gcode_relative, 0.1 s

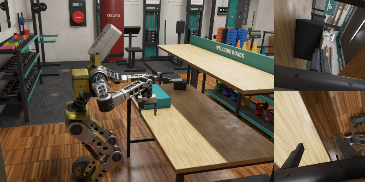R 318 -402 92, 9 0 -100, -98 18 -9, 80. L 741 325 77, 94 -33 -7, 6 -2 100, 0. Base. Camera -114 -1794 750, 24 91 -33, 97 -24 2

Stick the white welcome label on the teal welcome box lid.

T2 G91 G1 X-3.7 Y1.2 Z0.7 A0.0 B0.0 C0.0 S0.3
